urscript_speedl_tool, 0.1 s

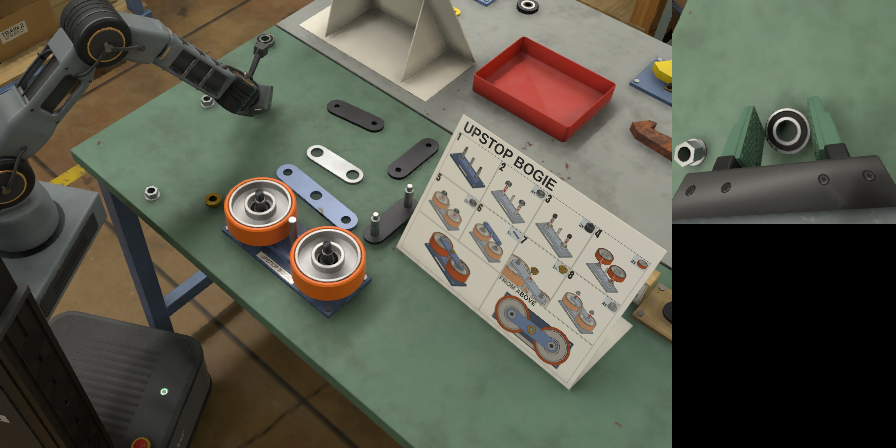R -184 1195 1351, 16 69 70, 97 2 -23, 45. Base. Camera 1229, 0 78 63, 100 0 0

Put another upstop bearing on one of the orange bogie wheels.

speedl(in_tool([0.000, 0.000, 0.000, 0.00, 0.00, 0.00]), a=5)
rq_move(165)
set_base([0.000, 0.000, 0.00])
